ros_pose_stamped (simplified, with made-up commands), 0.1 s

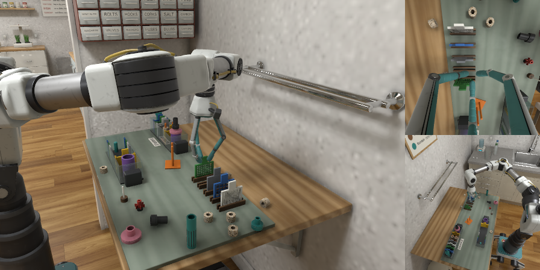R 569 -204 908, -1 1 -100, -86 50 1, 22, tips 0 -17 200, 15 9 200, -15 9 200. Base. Camera 185 -972 1332, 41 83 -38, 90 -44 0
pose: {position: {x: 0.5691, y: -0.2039, z: 0.9077}, orientation: {x: -0.498, y: 0.867, z: 0.008, w: 0.000}}
gripper: {position: 0.0218}
thumb: {thumb_x: 0.0000, thumb_y: -0.0174, thumb_z: 0.1995}
index: {index_x: 0.0146, index_y: 0.0086, index_z: 0.1996}
middle: {middle_x: -0.0153, middle_y: 0.0085, middle_z: 0.1999}
base: {forward: 0.0000, left: 0.0000, turn_left: 0.000}

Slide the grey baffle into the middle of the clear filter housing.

pose: {position: {x: 0.5958, y: -0.2343, z: 0.9057}, orientation: {x: -0.499, y: 0.867, z: 0.001, w: -0.002}}
gripper: {position: 0.0214}
thumb: {thumb_x: 0.0000, thumb_y: -0.0168, thumb_z: 0.1995}
index: {index_x: 0.0146, index_y: 0.0088, index_z: 0.1996}
middle: {middle_x: -0.0154, middle_y: 0.0085, middle_z: 0.1998}
base: {forward: -0.0001, left: 0.0001, turn_left: 0.000}
